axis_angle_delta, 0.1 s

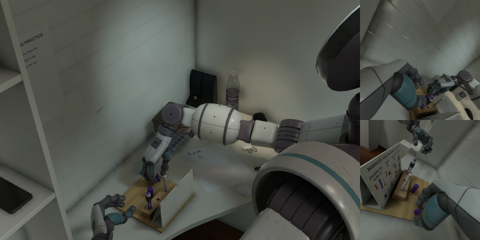R 756 18 41, -1 0 -100, -1 100 0, 29, tips 21 33 153, 33 82 155, 10 82 154. L 616 252 150, 17 -93 -32, -98 -18 -1, 28, tips 21 -34 153, 34 -82 155, 9 -82 155. Base. Camera -236 706 1177, 63 -51 -59, -65 -76 -3

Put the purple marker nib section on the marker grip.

right position: -0.1 0.0 -0.6; rotation: -0.08 -0.99 -0.07 0.1; thumb: 0.0 0.0 0.0; index: 0.1 0.0 0.0; middle: 0.0 0.0 0.0
left position: 0.0 0.0 0.0; thumb: 0.0 0.1 0.0; index: 0.0 0.0 0.0; middle: 0.0 0.0 0.0
